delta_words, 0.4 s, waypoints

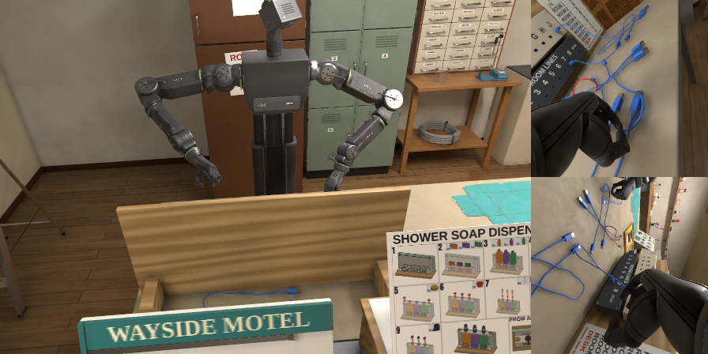R -239 808 1195, -2 68 -73, 100 0 -3, 16, tips 14 19 91, 14 59 92, 5 37 62, -8 33 55, -18 32 50. L 239 999 1383, 0 100 0, 65 0 76, 0, tips 14 -32 90, 16 -46 91, 5 -37 54, -9 -36 49, -19 -35 44. Base. Camera 1019, -2 54 84, 100 4 0

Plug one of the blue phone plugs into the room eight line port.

R right 0 open 1t500500500i499500500m500500500l500500499 L right 0 open 17t500513500i498486500m500501508r501501505l501501504 B500500500
